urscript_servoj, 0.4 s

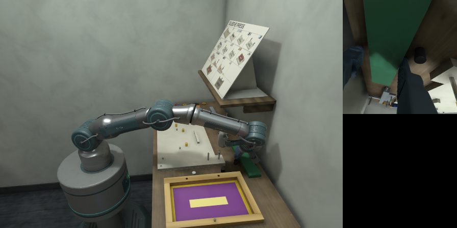R joints 18 64 41 28 86 -113, 751 -104 818, -1 50 -86, -100 -2 0, 66. Torso joints 23. Base. Camera 404 -854 1491, 4 88 -48, 100 -7 -6
servoj([0.3060, 1.1144, 0.7097, 0.4972, 1.5064, -1.9737])
rq_move(69)
set_torso([0.023])
set_base([0.000, 0.000, 0.0000])

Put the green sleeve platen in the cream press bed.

servoj([0.3047, 1.1055, 0.7249, 0.4947, 1.4943, -1.9777])
rq_move(125)
